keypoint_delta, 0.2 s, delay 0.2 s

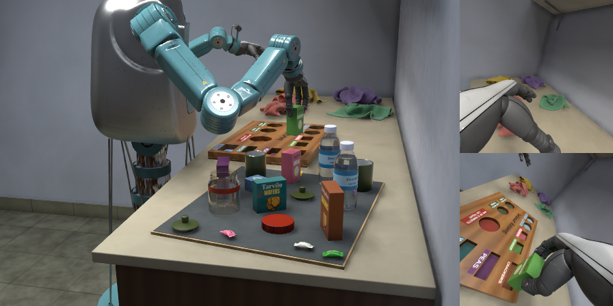R 188 320 1535, -2 100 0, 56 1 83, 43, tips 15 17 124, 24 75 126, 6 75 125. L 149 237 2097, 72 57 -39, -48 0 -88, 96, tips 15 12 123, 21 -106 124, 4 -106 125. Base. Camera 484, -1 28 96, 100 2 0

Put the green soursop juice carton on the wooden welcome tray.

R529516593514501508483501491t501510498i499495499m500495499 L500500500500500500500500500
